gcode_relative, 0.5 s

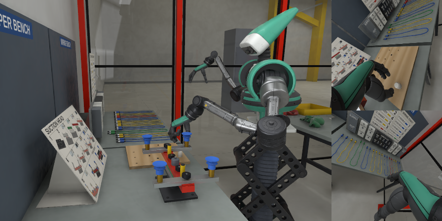R 377 -481 304, 0 0 -100, 100 0 0, 96, tips 15 -12 123, 21 106 124, 4 106 125, -13 107 122, -28 104 102. L 417 225 83, 0 1 -100, -96 28 0, 34, tips 15 -22 124, 24 -71 125, 6 -71 125, -10 -40 66, -21 -39 59. Base. Camera 279 1348 463, 18 -96 -20, -98 -18 1

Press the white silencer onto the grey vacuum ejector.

T2 G91 G1 X0.2 Y-0.7 Z-24.2 A0.0 B-0.1 C-0.2 S34.1
